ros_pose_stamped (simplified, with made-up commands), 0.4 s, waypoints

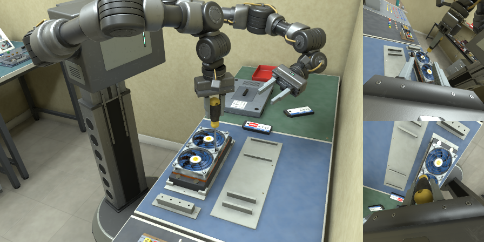R 512 20 224, 1 -1 -100, -57 -82 0, 33. L 594 191 236, -24 -93 -27, -95 16 28, 46. Base. Camera 1023 -608 717, -61 58 -54, 72 69 -7
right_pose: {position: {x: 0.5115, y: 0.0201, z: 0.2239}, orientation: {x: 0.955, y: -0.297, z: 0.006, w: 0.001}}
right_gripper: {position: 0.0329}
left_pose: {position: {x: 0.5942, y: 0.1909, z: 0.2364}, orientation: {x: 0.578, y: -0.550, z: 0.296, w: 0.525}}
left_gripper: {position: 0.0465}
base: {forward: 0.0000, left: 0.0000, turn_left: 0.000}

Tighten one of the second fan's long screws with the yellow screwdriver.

right_pose: {position: {x: 0.5110, y: 0.0209, z: 0.2227}, orientation: {x: 0.701, y: -0.713, z: 0.001, w: 0.000}}
right_gripper: {position: 0.0004}
left_pose: {position: {x: 0.5946, y: 0.1910, z: 0.2362}, orientation: {x: 0.578, y: -0.550, z: 0.296, w: 0.525}}
base: {forward: 0.0002, left: 0.0000, turn_left: 0.000}
